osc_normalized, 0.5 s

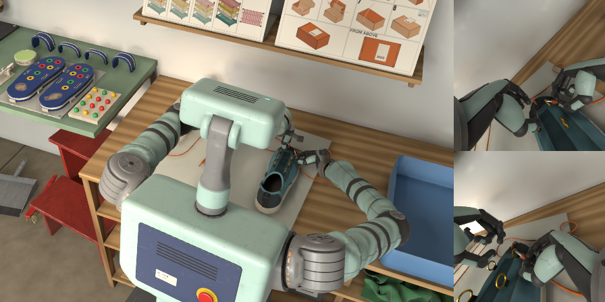R 655 -43 51, -9 93 -36, 96 -1 -26, 0, tips 15 30 90, 16 45 92, 6 37 54. L 656 -5 89, -1 -8 -100, -100 -4 1, 6, tips 15 -26 91, 15 -53 92, 5 -37 62. Base. Camera -447 -247 1123, 66 28 -70, 43 -90 5

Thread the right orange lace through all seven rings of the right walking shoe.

[0.002, -0.059, 0.006, -0.254, 0.030, 0.168, 1.00, 0.003, 0.021, -0.011, 0.005, -0.014, -0.007, 0.000, 0.005, -0.013, 0.002, 0.016, 0.000, -0.012, -0.001, 0.014, 0.86, 0.000, 0.000, 0.000, 0.000, 0.000, 0.000, 0.000, 0.000, 0.000, 0.000, 0.000, 0.000]
